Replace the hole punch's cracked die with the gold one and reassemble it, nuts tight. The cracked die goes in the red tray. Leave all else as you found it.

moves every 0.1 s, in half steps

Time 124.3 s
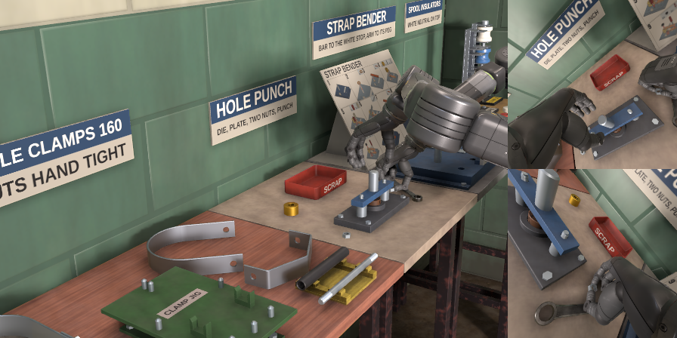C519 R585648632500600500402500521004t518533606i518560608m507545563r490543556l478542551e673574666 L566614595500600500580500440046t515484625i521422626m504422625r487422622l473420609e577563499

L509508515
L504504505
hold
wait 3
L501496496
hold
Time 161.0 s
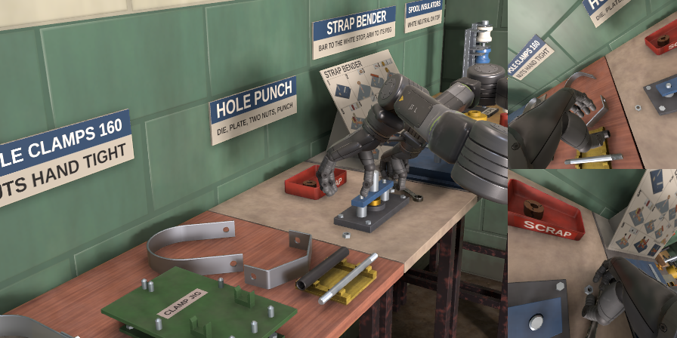C519 R586645631500600500470500595014t517526606i517567607m506543574r490540566l479539560e652584659 L544609541500600500592500461047t515485624i521422626m504422625r487422621l472420609e582566453

R503514499500500500500
R501512498
R501508498
hold
hold
Rt501505500i501496501
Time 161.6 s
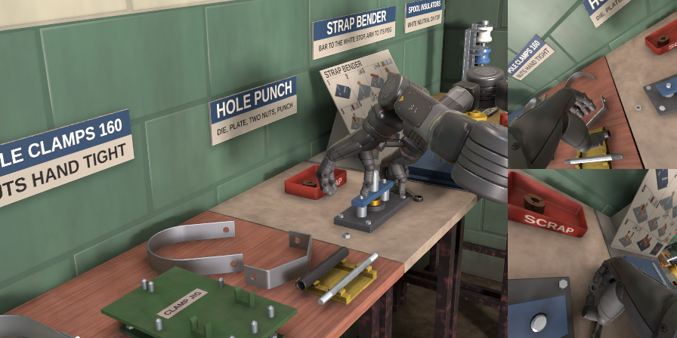C519 R586648631500600500470500595014t517526606i517567607m506543574r490540566l479539560e651585659 L544609540500600500592500461047t515485624i521422626m504422625r487422621l472420609e582566453

hold
Ri500496501
Rt500502500i500495500
Rt500501500i500495500
Rt500502500
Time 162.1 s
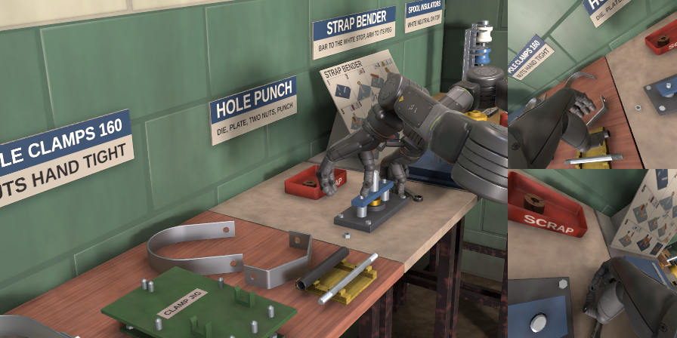C519 R586648631500600500470500595006t518531606i518561608m506543574r490540566l479539560e651585659 L544609540500600500592500461047t515485624i521422626m504422625r487422621l472420609e582566453

Rt500499500i500499500
Rt500501499i500498499m500500499r500500499l500500499
Rt500504497i501495497m500500497r500500497l500500497
Rt500507497i501493497l501500497
R502494501t501506497i501494497m500500497r500500497l501501497
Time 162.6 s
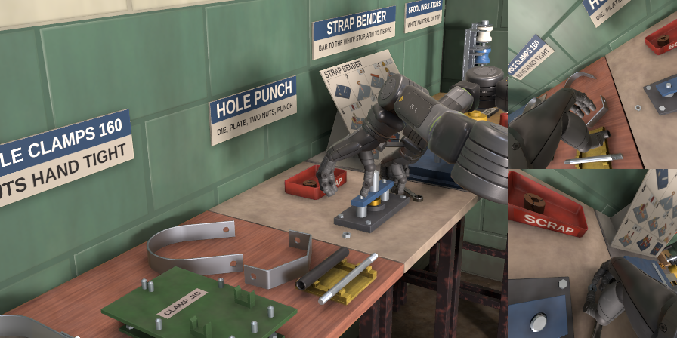C519 R586648631500600500470500595005t518532606i518560607m506543572r490540564l479539558e651585659 L544609540500600500592500461047t515485624i521422626m504422625r487422621l472420609e582566453

R502486501t501507497i502492497m500500497r500500497l501501497
R502480501m500500497
R501478498m500500497r500500497l500500498
R501482498m500500497r500500497l500500498
hold
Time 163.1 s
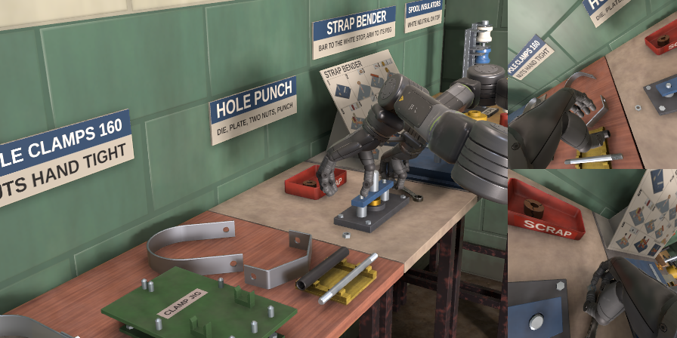C519 R586645631500600500470500595004t518533606i519560608m506544567r491540559l479540554e652584659 L544609540500600500592500461047t515485624i521422626m504422625r487422621l472420609e582566453

Ri500492496m500500497r500501498l500501498
R502498501
hold
R503496499m500501498r499501499l500501499
R503486499500498500500
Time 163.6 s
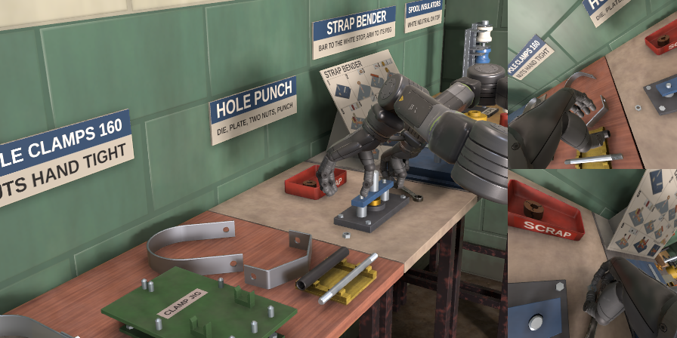C519 R586644631500600500470500595004t518533606i518560608m506544564r490541557l479541552e652584659 L544609541500600500592500461047t515485624i521422626m504422625r487422621l472420609e582566453

R503474499500494500500e508484503
R503456499500490500500r500501499e512474503
R501442498500486500500e515468503
R499428497500482500500
R499430494500476500500
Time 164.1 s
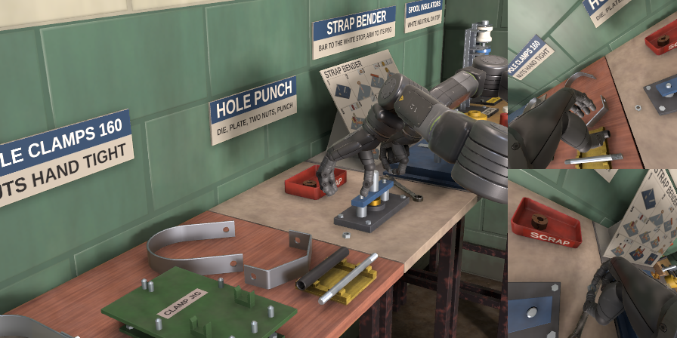C519 R586633631500600500461500592005t518533606i518560608m506545563r490542556l478541551e655577660 L544608541500600500592500461047t515485624i521422626m504422625r487422621l472420609e582566453

R498448489500470500500
R494472484500464500500
R491490480500462500500
R491496480500460500500
R494498477500460500500
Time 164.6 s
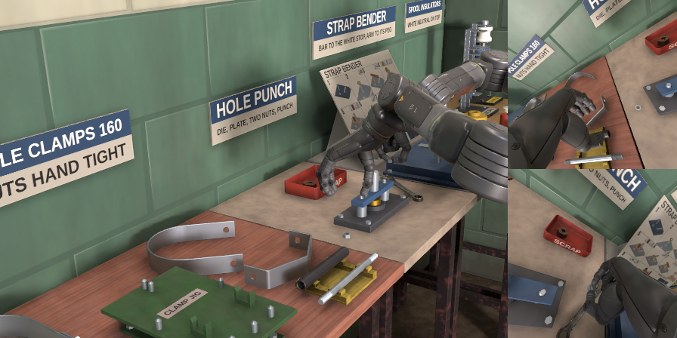C519 R584626628500600500438500578005t518533606i518560608m506545563r490542556l478541551e659575661 L544609541500600500592500461047t515485624i521422626m504422625r487422621l472420609e582566453

R494498477499460502500
R493498478499462502500
R491498480500460500500
R491498477500460500500
R491498477500460500500
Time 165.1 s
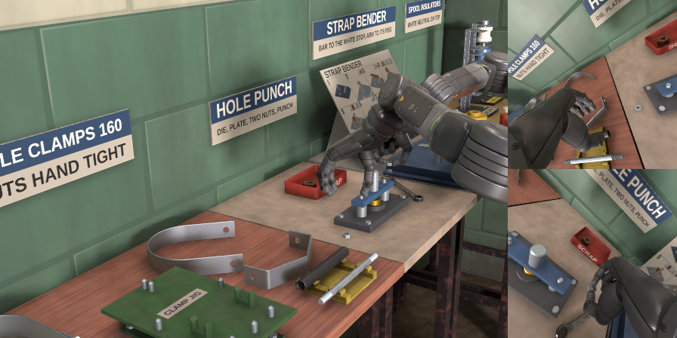C519 R581626622501600500413500549005t518533606i518560608m506545563r490542556l478541551e662577663 L544609541500600500592500461047t515485624i521422626m504422625r487422621l472420609e582566453

R493498478499462502500
R493496478499460502500
R493498478499460502500
R491498477500460500500
R491498477500460500500e500500500
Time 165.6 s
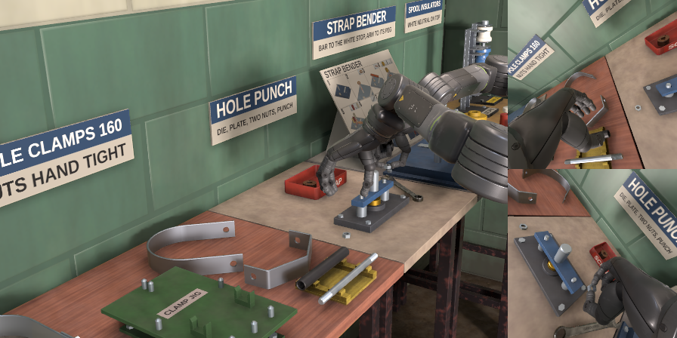C519 R579626616500600500401500516005t518533606i518560608m506545563r490542556l478541551e663579664 L544609541500600500592500461047t515485624i521422626m504422625r487422621l472420609e582566453

R491496477500462500500
R493498478500462500500
R493498478500462500500
R494498480499464502500
R493498481499468502500
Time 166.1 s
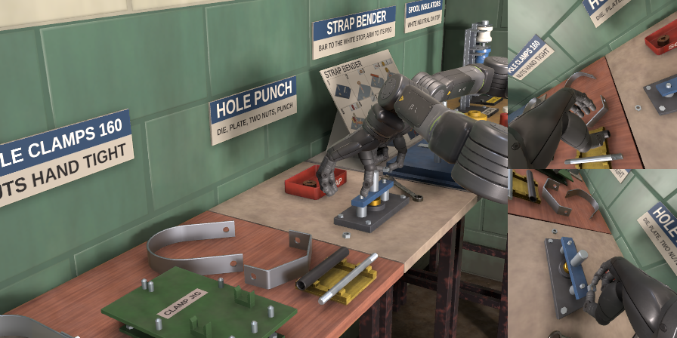C519 R576626611500600500401500483005t518533606i518560608m506545563r490542556l478541551e662580664 L544609541500600500592500461047t515485624i521422626m504422625r487422621l472420609e582566453

R495502485500472500500
R496504488500480500500
R500512493500488500500
R502520497t499506497i502491495r500501499
R503520499
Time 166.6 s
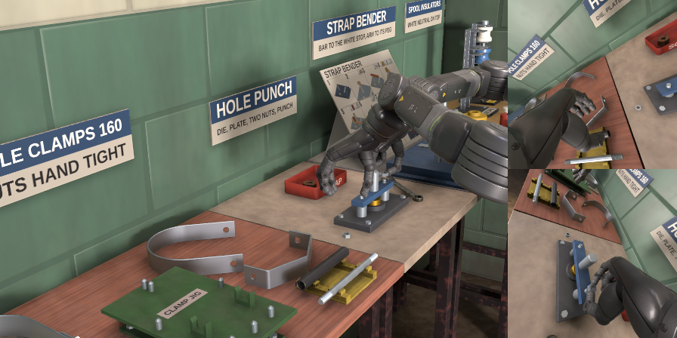C519 R575629608500600500405500467005t518533606i518560608m506545563r490542556l478541551e661582664 L544609540500600500592500461047t515485624i521422626m504422625r487422621l472420609e582566453

R502514501
R502508501
R503508499500506500500
R503504499500534500500
R503500499500568500500
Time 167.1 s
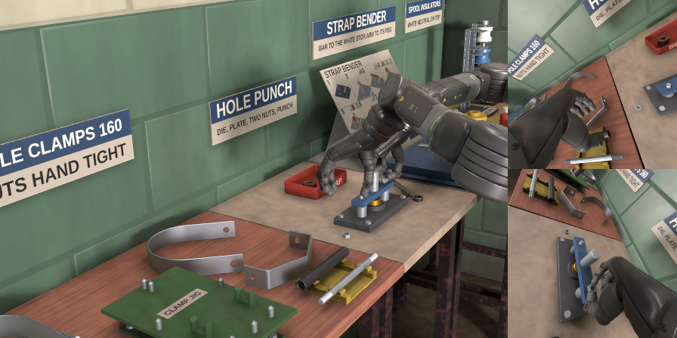C519 R575632608500600500403500475005t517533606i519560608m506545563r490543556l478541551e661583664 L544609541500600500592500461047t515485624i521422626m504422625r487422621l472420609e582566453

R504500501500590500500e465472477
R506500499500596500500
R504500498500598500500
R504500498500598500500
R504500498500598500500
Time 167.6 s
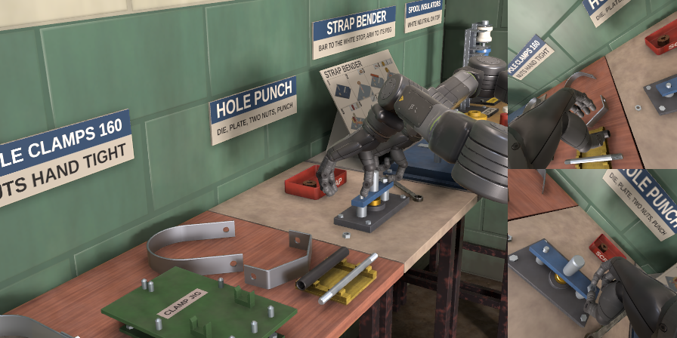C519 R576632608500600500411500546005t517533606i519560608m506545563r490543556l478541551e648578656 L544609540500600500592500461047t515485624i521422626m504422625r487422621l472420609e582566453

R504500498500598500500e429488440
R505500496501598498500e434464429
R505500496501598498500e442436417
R503498495499602497500e451422406 Le500500500
R503496495498606499500e456438407
